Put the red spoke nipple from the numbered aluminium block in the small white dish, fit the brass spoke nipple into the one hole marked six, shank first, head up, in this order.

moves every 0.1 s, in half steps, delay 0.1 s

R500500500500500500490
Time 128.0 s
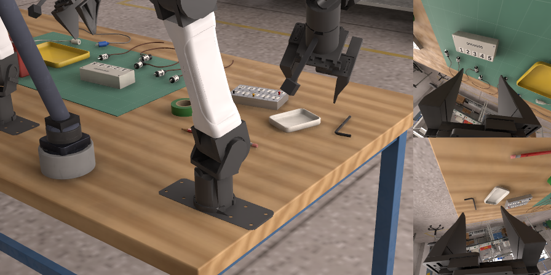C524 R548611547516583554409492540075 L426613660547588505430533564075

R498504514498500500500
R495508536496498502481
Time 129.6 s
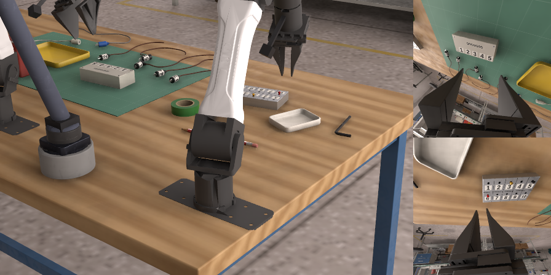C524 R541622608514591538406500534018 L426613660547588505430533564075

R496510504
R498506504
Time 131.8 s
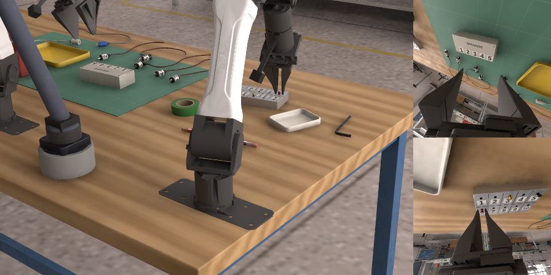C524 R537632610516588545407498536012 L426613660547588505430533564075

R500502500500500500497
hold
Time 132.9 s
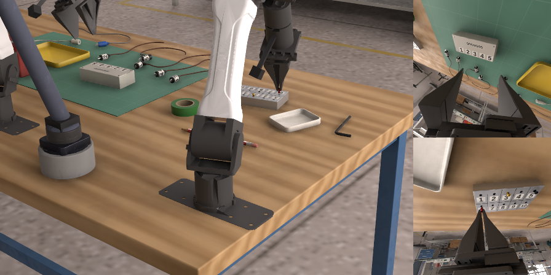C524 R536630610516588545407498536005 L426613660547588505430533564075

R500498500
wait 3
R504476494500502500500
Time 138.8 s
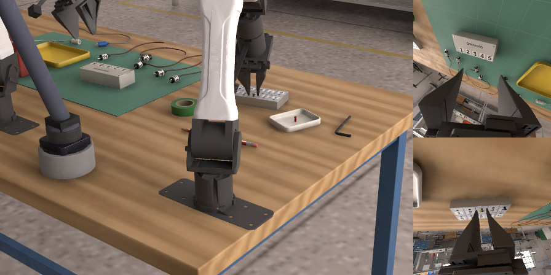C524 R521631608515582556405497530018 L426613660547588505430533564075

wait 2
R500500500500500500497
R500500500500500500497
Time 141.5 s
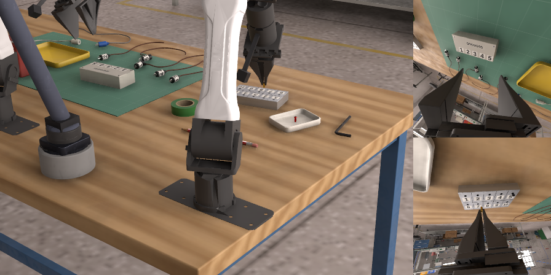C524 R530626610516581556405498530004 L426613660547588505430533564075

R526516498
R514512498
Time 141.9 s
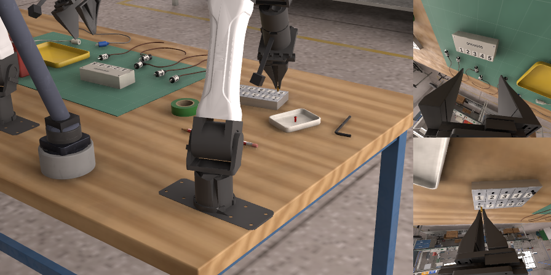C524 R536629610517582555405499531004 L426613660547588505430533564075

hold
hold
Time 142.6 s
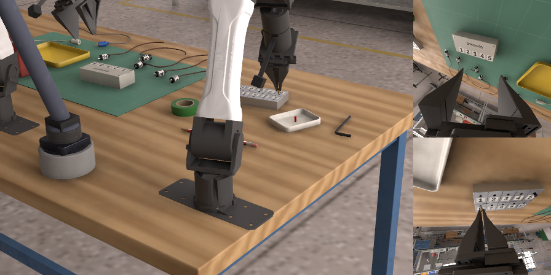C524 R536630610517582555405499531004 L426613660547588505430533564075

R502504500
R500504500
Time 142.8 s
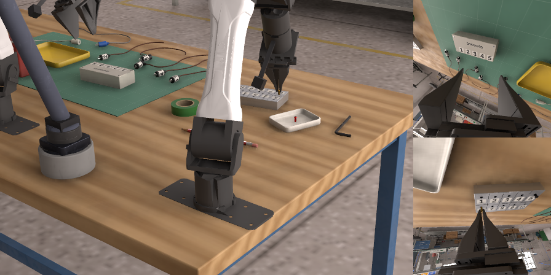C524 R537630609517582555405499531004 L426613660547588505430533564075

R500504500
hold
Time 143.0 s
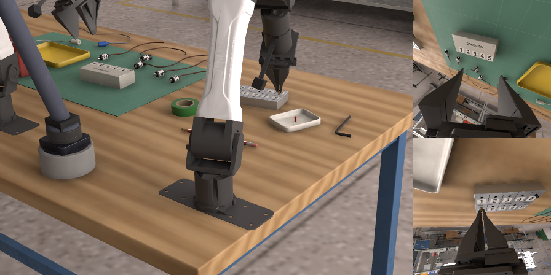C524 R537630610517581555405499531004 L426613660547588505430533564075

R500502498
hold
hold
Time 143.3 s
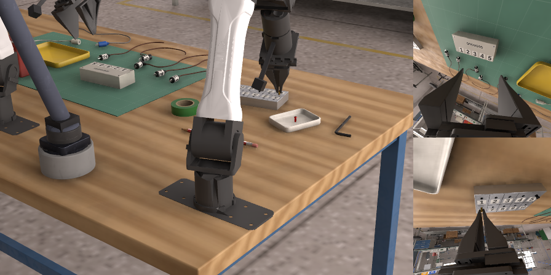C524 R537631609517581556405499531004 L426613660547588505430533564075

hold
R500504500
R500506500
R500506500
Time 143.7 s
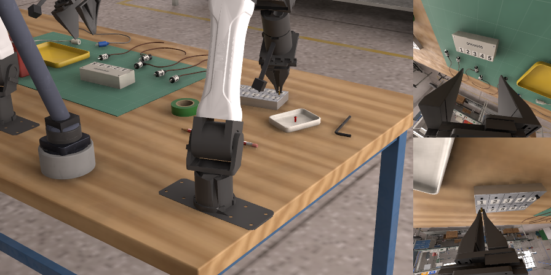C524 R537631609517581555405499531004 L426613660547588505430533564075

R500506500
hold
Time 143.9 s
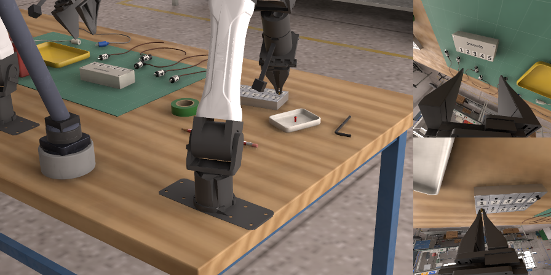C524 R537631609517582555405499531004 L426613660547588505430533564075

hold
hold
R500504498500500500513
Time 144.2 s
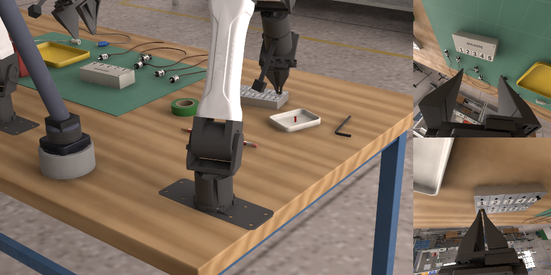C524 R537631610517581556405499531004 L426613660547588505430533564075

hold
hold
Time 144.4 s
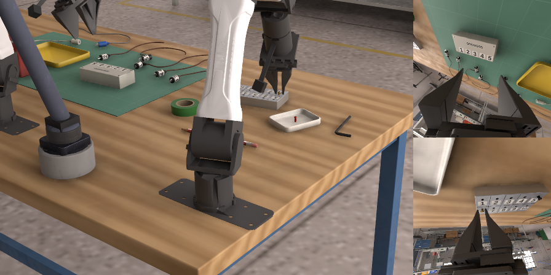C524 R537631610518581556405500531017 L426613660547588505430533564075

hold
R498494500
R498476500
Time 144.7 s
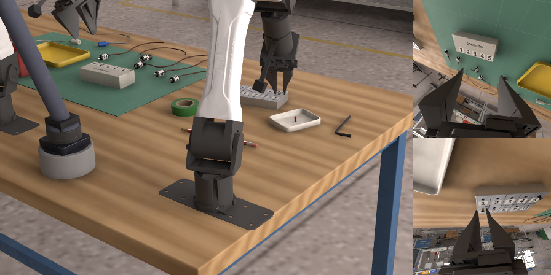C524 R537631610518581556405499531017 L426613660547588505430533564075

R494454492498500502540
R488438480494502502540
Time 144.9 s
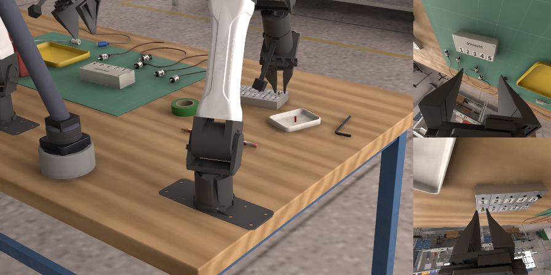C524 R537629609518581555405499531022 L426613660547588505430533564075

R484428468490502504527
R483424460488504506500
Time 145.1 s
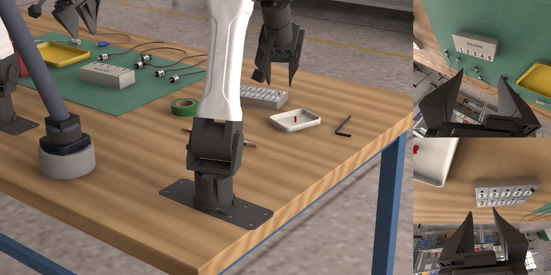C524 R536624608517582554405499531054 L426613660547588505430533564075

R483430460488504506500
R485442466490504504500
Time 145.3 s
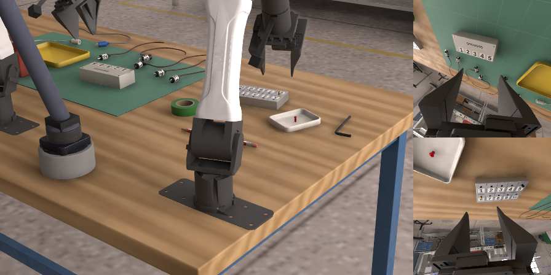C524 R535617604516585551405499532059 L426613660547588505430533564075

R492458474
R496476484496502502500
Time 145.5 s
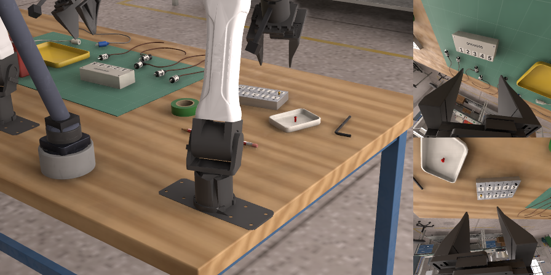C524 R533611601516587547406499533059 L426613660547588505430533564075

R498488490
hold
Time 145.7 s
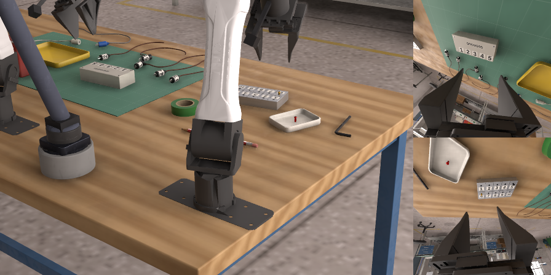C524 R533609599515588546406498534059 L426613660547588505430533564075

hold
hold
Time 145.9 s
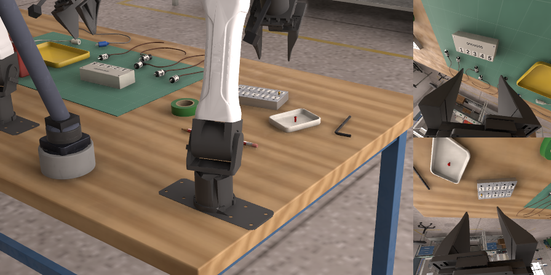C524 R533608599515588546406498534059 L426613660547588505430533564075

hold
hold
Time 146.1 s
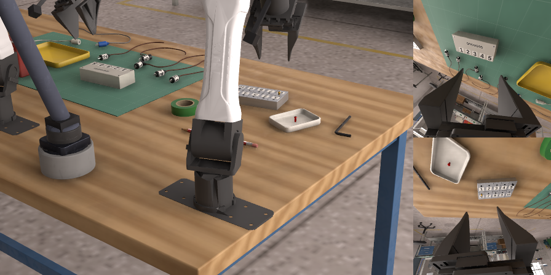C524 R533608599515588546406498534059 L426613660547588505430533564075

hold
hold
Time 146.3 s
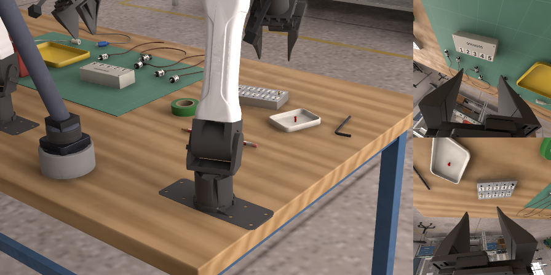C524 R533608599515588546406498534059 L426613660547588505430533564075

hold
hold
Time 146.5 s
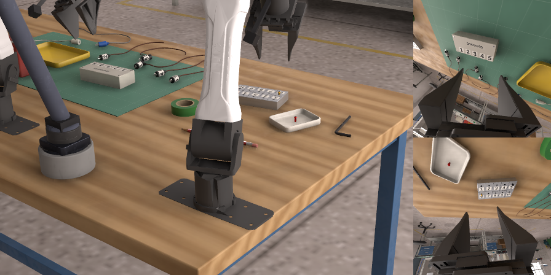C524 R533608599515588546406498534059 L426613660547588505430533564075

hold
hold
hold
hold
hold
hold
hold
hold
R500498500
done
